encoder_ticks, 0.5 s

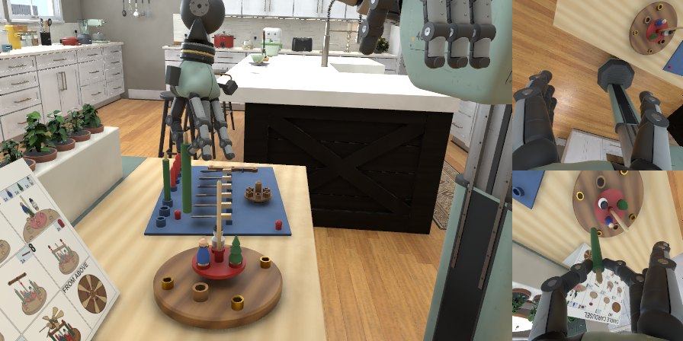R joints 106 19 -109 89 -63 10 40, 605 -36 283, 16 17 -97, -54 84 6, 11, tips 0 -15 144, 23 86 142, 0 14 146, -23 80 145. L joints 162 47 -139 121 -78 42 -122, 418 301 479, 0 0 -100, 0 -100 0, 126, tips 0 76 145, 23 -74 147, 0 -74 147, -23 -74 147. Torso joints 824. Base. Camera 683 680 493, -26 -90 -34, -96 27 3
3251,2270,805,3063,1326,2157,2500,11,0,-15,144,23,86,142,0,14,146,-23,80,145,3886,2579,471,3426,1155,2526,665,126,0,76,145,23,-74,147,0,-74,147,-23,-74,147,824,0,0,2048

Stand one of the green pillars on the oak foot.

3172,2117,785,2961,1379,2109,2554,0,0,8,132,23,89,140,0,-21,125,-23,80,145,3885,2578,473,3426,1156,2527,666,126,0,76,145,23,-74,147,0,-74,147,-23,-74,147,824,0,0,2048
